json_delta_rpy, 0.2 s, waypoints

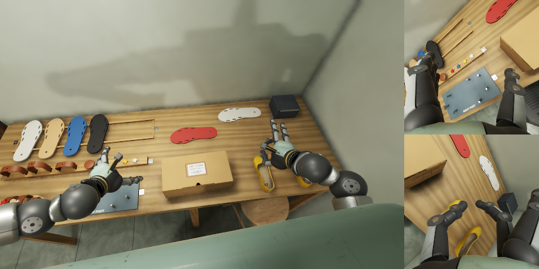R 436 -307 1004, 69 10 -72, 67 -48 57, 15, tips 0 -17 145, 23 103 129, 0 15 147, -23 103 129. L 447 217 1011, 68 -12 -72, -57 -71 -42, 126, tips 0 76 145, 23 -74 147, 0 -74 147, -23 -74 147. Base. Head -10 56. Camera 122 -12 1630, 55 -10 -83, -17 -99 0

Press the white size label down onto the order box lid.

{"done": true}
